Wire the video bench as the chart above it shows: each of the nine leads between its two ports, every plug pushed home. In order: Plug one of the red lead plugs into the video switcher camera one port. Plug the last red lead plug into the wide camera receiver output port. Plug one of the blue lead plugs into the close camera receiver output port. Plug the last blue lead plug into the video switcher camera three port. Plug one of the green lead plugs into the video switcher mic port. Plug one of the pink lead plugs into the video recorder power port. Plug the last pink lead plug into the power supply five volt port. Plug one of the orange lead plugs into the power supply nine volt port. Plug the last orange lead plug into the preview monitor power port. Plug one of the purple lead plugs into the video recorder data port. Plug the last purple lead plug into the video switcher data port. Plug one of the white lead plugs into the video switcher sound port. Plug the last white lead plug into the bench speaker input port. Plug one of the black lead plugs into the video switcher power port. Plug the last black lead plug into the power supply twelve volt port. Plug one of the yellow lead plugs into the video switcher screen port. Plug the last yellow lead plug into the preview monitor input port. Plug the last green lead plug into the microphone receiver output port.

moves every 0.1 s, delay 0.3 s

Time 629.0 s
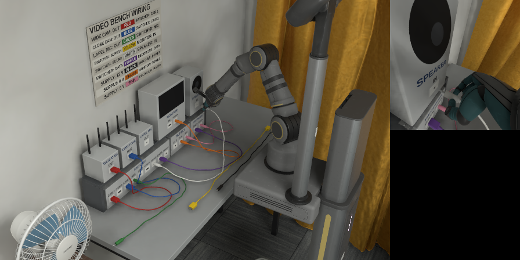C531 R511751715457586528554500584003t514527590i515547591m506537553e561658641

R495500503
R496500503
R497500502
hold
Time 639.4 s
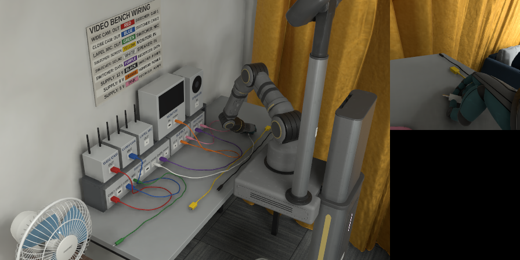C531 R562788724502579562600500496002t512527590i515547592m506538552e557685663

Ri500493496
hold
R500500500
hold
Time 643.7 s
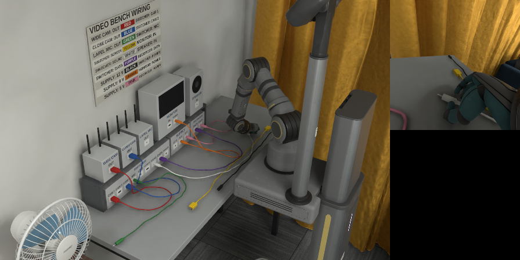C531 R563786721487579560598500520012t514522591i515556591m506537562e558679660

hold
hold
R500500500t501504500i501496500
hold
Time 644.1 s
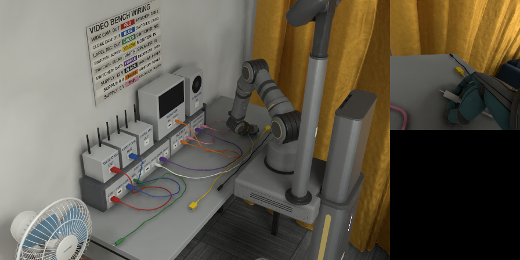C531 R562788722487579560598500521012t514522591i515556591m506537562e557681661

Ri500495500
Rt500503500i500496501
Ri500496501
Rt500502500i501495500
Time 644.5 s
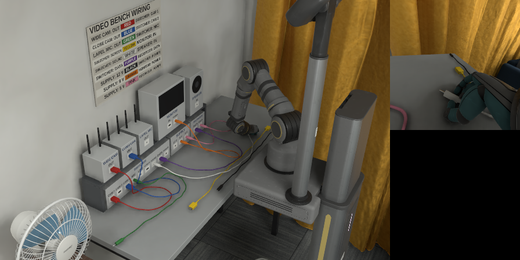C531 R562788722487579560598500521008t515525591i515553591m506537562e557681661

Rt500498499i500499499
Rt500502498i500496497m500500499
Rt501506496i501494496m500500497
Rt501509496i502492496
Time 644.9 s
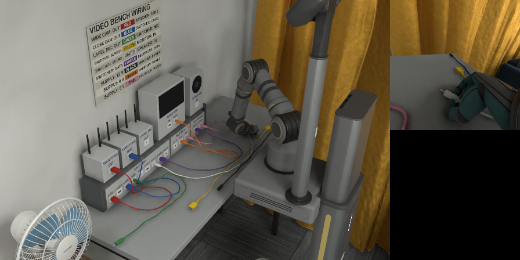C531 R563788722487579560598500521004t515527591i515549593m506537562e557681661

Rm500500497
Rt501509497i501492496m500500497
hold
Rt501507498i501493497m500500497
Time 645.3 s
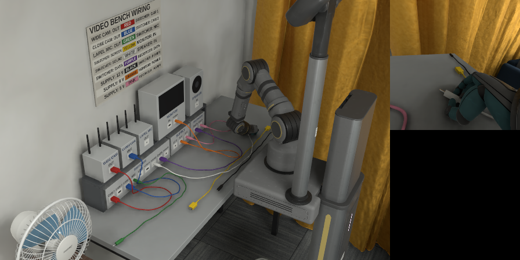C531 R562789722487579560598500521002t515527589i516547591m506537560e557681661

Rt501504499i501495499
Rt501503499i501496499m500500498
Ri500496498m500500498
Rm500501498
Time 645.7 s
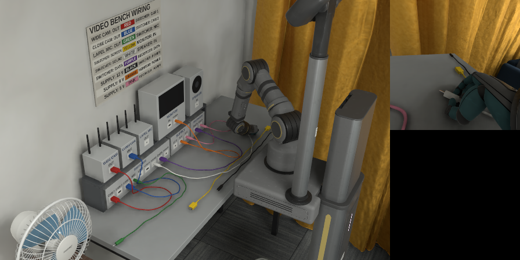C531 R562789722487579560598500521002t515528590i515547591m506537556e557681661

hold
hold
R500498500t500505498i501495497
R500495500
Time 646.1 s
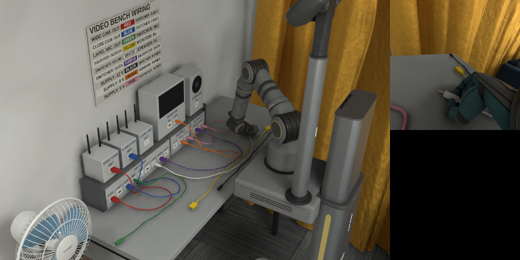C531 R562788722487579560598500521003t515527590i515548592m506537554e557681661

R500490500i501494497
R500486500
R499479500500499500500
R496471499500497500500
R491463498500493500500
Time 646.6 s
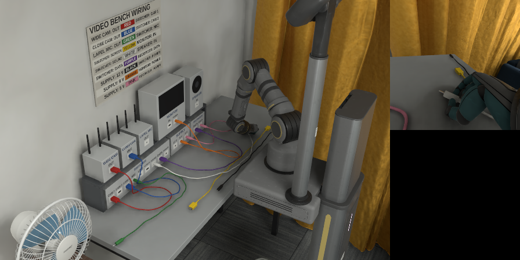C531 R562787722487579560598500521003t515527590i515547592m506538553e558679660

R484457496500489500500
R476456494500485500500
R469458492500481500500
R462467490500479500500
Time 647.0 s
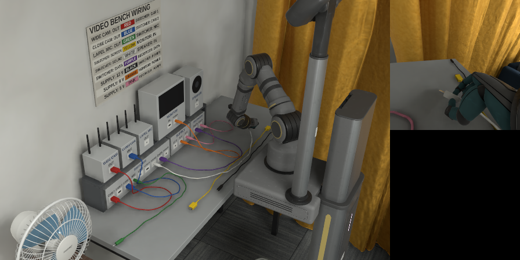C531 R561778721485579560597500525003t515527590i515547592m506538553e560672656

R457476490500478500500
R453485490500478500500
R451490490500478500500
R452489489500478500500
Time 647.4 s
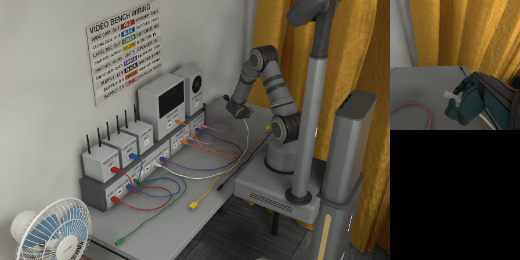C531 R551763718472579555590500544003t515527590i515547592m506538553e563661646

R454485488500478500500
R457482490500479500500
R461481493500481500500
R465485499500485500500
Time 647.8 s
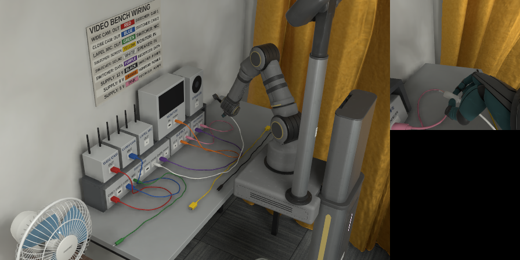C531 R534759714459579546575500566003t515527590i515547592m506538553e562658641

R469490504500490501500e500501502
R475495508
R481499509
R488500507500499500500
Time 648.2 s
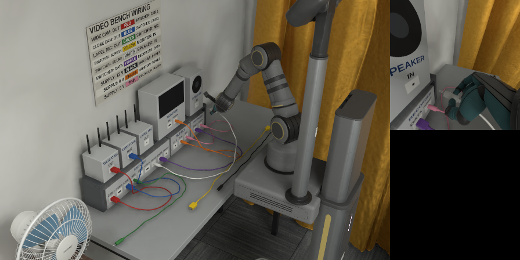C531 R519753711450579535557500582003t515527590i515547592m506538553e562655638

R493501504
hold
R499500501
hold
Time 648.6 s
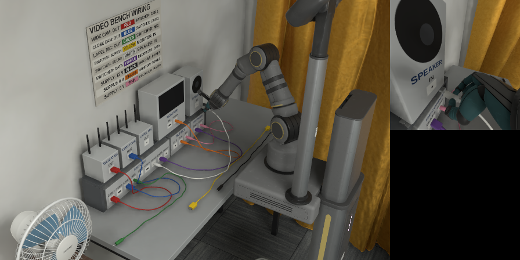C531 R512752714448579533554500584003t515527590i515547592m506538553e561657640

hold
R500497501497500496500
R499494501494500491500
R497493502494500490500
R496494502495500492500
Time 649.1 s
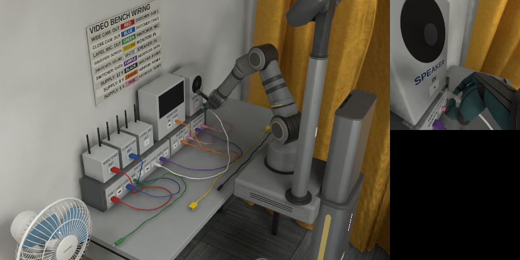C531 R511752714448579533553500585003t515527590i515547592m506538553e560658640

R495497503497500495500
R495498503
R495500503
R496500503
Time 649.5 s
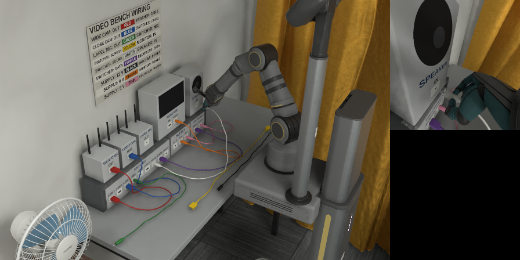C531 R510750715456585528553500585003t515527590i515547592m506538553e560657639

R497500502
hold
hold
hold
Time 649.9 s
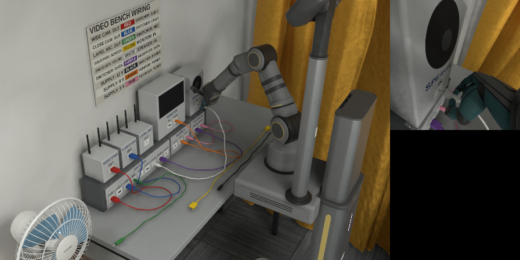C531 R509750716458587527553500585003t515527590i515547592m506538553e559658640

R499500501t502506498i502493495
R498500501
R497500502500499501500
R495499502500498501500
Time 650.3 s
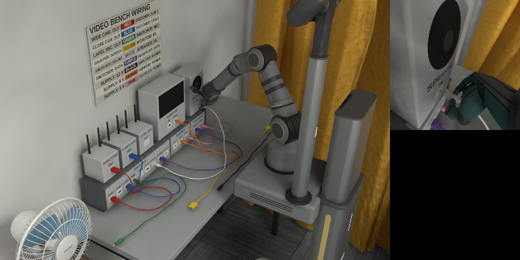C531 R508750716458587527553500585003t515527590i515547592m506538553e559658640

R495499502t501508497i500492495
R494499502500498501500t502510496i501490494
R494500502t502511496
R494500503t502513494i502488493
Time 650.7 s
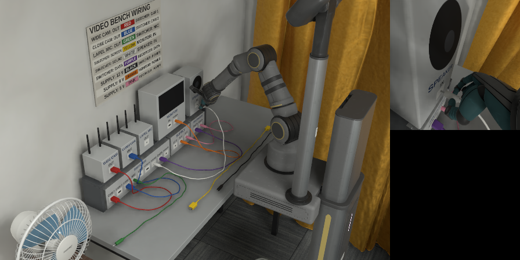C531 R508750716457586526553500585003t515527590i517547591m506538553e559658641

R493500503501499500500t502514494i503487492
R492500504t503514493i503486491
R491500503
R491500503500499500500
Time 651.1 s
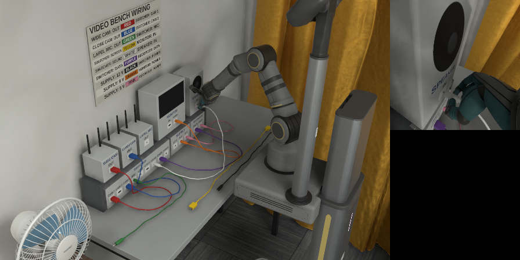C531 R507750717456586526551500586002t515528590i516547591m506538553e559659641

hold
hold
hold
R495500501t503512495i503487492
